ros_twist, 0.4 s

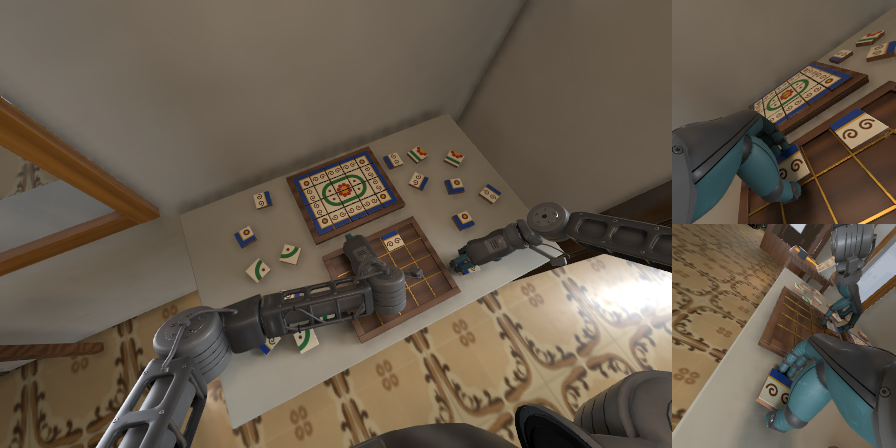R 269 -432 16, 1 1 -100, 7 100 1, 58, tips 15 10 125, 24 83 125, 7 83 126, -10 40 66. L 387 -146 32, 11 -1 -99, -99 -11 -11, 46, tips 16 -16 124, 24 -77 126, 6 -77 125, -10 -43 57. Base. Head -19 67. Camera 215 -19 733, 37 -13 -92, -33 -95 0

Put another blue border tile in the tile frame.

right_twist: {linear: {x: 0.000, y: 0.000, z: 0.000}, angular: {x: 0.00, y: 0.00, z: 0.00}}
right_gripper: {position: 0.047}
right_thumb: {thumb_x: 0.000, thumb_y: 0.013, thumb_z: 0.000}
right_index: {index_x: 0.000, index_y: -0.013, index_z: 0.000}
right_middle: {middle_x: 0.000, middle_y: -0.013, middle_z: 0.000}
right_ring: {ring_x: 0.000, ring_y: 0.000, ring_z: 0.000}
left_twist: {linear: {x: 0.001, y: 0.000, z: 0.000}, angular: {x: 0.00, y: 0.00, z: 0.00}}
left_gripper: {position: 0.047}
left_thumb: {thumb_x: -0.002, thumb_y: 0.018, thumb_z: 0.002}
left_index: {index_x: 0.002, index_y: -0.012, index_z: 0.002}
left_middle: {middle_x: 0.001, middle_y: -0.010, middle_z: 0.000}
left_ring: {ring_x: 0.000, ring_y: 0.000, ring_z: 0.000}
cmd_vel: {linear: {x: 0.000, y: 0.000}, angular: {z: 0.000}}
head: {pan: 0.00, tilt: 0.00}
